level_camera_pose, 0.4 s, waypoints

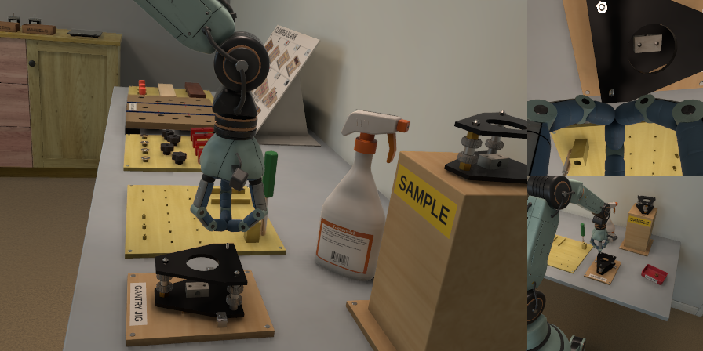R -22 346 698, -1 100 0, -93 -1 37, 2, tips 0 -9 132, 8 4 132, -8 4 132. Base. Camera 440, 3 34 94, 99 -10 0
R495586424499600500407499537002t500500500i500500500m500500500 B500500500

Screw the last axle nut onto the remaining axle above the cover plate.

R496586423500600499403500525000t500503498i495497496m505497496
